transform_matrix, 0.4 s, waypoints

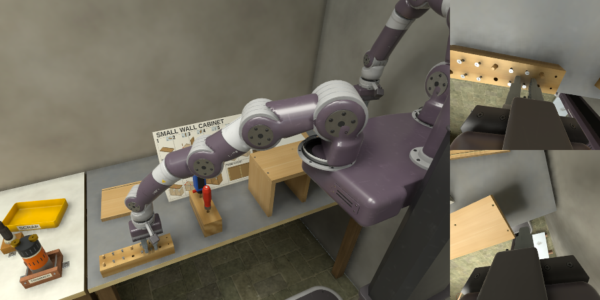R 383 -272 1122, 0 0 -100, -20 -98 0, 0. L 310 620 852, 0 1 -100, -1 -100 -1, 20. Base. Camera -338 605 1659, 76 -31 -57, -39 -92 -2
right matrix: 0.979 -0.202 -0.005 0.383 -0.202 -0.979 0.001 -0.272 -0.005 0.000 -1.000 1.122; gripper: 0.000
left matrix: 1.000 -0.006 -0.004 0.310 -0.006 -1.000 0.011 0.620 -0.004 -0.011 -1.000 0.852; gripper: 0.020
base: 0.000 0.000 0.000

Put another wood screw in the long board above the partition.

right matrix: 0.979 -0.202 -0.005 0.383 -0.202 -0.979 0.000 -0.272 -0.005 0.001 -1.000 1.122
left matrix: 1.000 -0.006 -0.006 0.311 -0.006 -1.000 0.009 0.620 -0.006 -0.009 -1.000 0.853; gripper: 0.000
